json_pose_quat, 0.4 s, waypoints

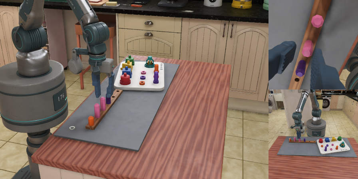R 455 -231 92, 0 0 -100, -100 4 0, 32. Base. Camera 858 -1307 669, -21 87 -44, 97 23 0
{"arm": {"position": [0.455, -0.231, 0.092], "rotation": [0.001, -0.694, 0.720, 0.002], "gripper": 0.032}, "base": [0.000, 0.000, 0.000]}

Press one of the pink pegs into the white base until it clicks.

{"arm": {"position": [0.455, -0.230, 0.046]}}
